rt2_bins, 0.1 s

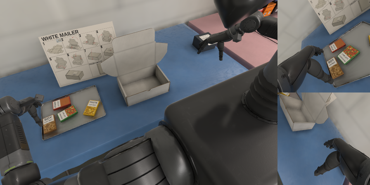R 421 -359 932, 0 0 -100, 86 50 0, 96, tips 15 -10 124, 21 105 125, 4 104 126, -12 105 121, -28 103 103. L 504 527 869, 0 0 -100, -100 -4 0, 96, tips 15 12 123, 21 -105 124, 4 -106 125, -12 -107 121, -28 -104 102. Base. Camera -39 228 1454, 59 -22 -77, -41 -91 -6

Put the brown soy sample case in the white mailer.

0 128 128 128 128 128 128 0 128 128 128 128 128 128 128 128 128 128 128 128 128 128 128 128 128 120 128 128 128 0 128 128 128 128 128 128 128 128 128 128 128 128 128 128 128 128 128 128
